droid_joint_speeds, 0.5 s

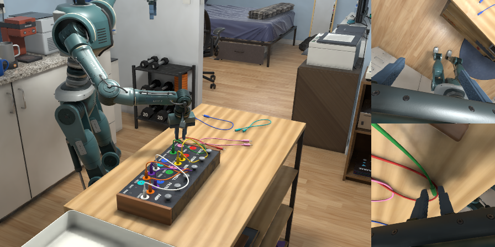R joints 40 37 -42 66 65 -86 85, 504 -296 833, -7 24 -97, -95 -31 -1, 21. L joints -21 126 52 116 -49 96 -129, 330 251 1273, 0 0 -100, 0 -100 0, 110. Torso joints 485. Base. Camera 596 -1917 1621, -4 91 -41, 100 4 1

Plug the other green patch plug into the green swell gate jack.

[-0.02, -0.03, -0.02, -0.02, -0.03, 0.04, 0.00, 1.00, 0.00, 0.00, 0.00, 0.00, 0.00, 0.00, 0.00, 0.00, 0.000, 0.000, 0.000, 0.000]
